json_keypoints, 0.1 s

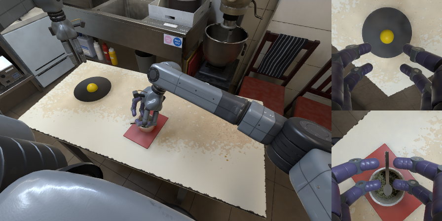R 433 336 81, -43 35 -83, 64 77 0, 21, tips 22 -20 156, 22 20 156, -22 20 156, -22 -20 156. L 540 751 220, 0 0 -100, -50 -87 0, 56, tips 22 38 176, 22 -38 176, -22 -38 176, -22 38 176. Camera 118 35 676, 55 28 -78, 46 -89 0
{"right": {"points": [483.8, 294.0, 180.4, 419.5, 320.6, 80.5, 445.7, 352.3, 80.6], "thumb": [22.0, -20.4, 155.6], "index": [22.1, 20.0, 155.8], "middle": [-22.1, 19.9, 155.9], "ring": [-22.1, -20.1, 156.0]}, "left": {"points": [540.7, 750.8, 339.6, 521.3, 717.9, 219.6, 559.3, 783.9, 219.6], "thumb": [22.4, 37.6, 175.6], "index": [22.1, -37.7, 176.2], "middle": [-22.1, -38.1, 176.2], "ring": [-22.1, 37.8, 176.0]}}

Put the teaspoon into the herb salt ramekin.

{"right": {"points": [482.4, 294.1, 200.6, 412.8, 303.0, 96.3, 460.5, 360.9, 96.5], "thumb": [22.0, -38.4, 165.7], "index": [22.1, 40.9, 169.3], "middle": [-22.1, 40.8, 169.4], "ring": [-22.1, -41.0, 169.5]}, "left": {"points": [540.6, 750.6, 339.9, 521.4, 717.9, 219.9, 559.2, 783.6, 219.9], "thumb": [22.4, 38.1, 175.5], "index": [22.1, -37.3, 176.2], "middle": [-22.1, -38.4, 176.1], "ring": [-22.1, 37.5, 176.0]}}
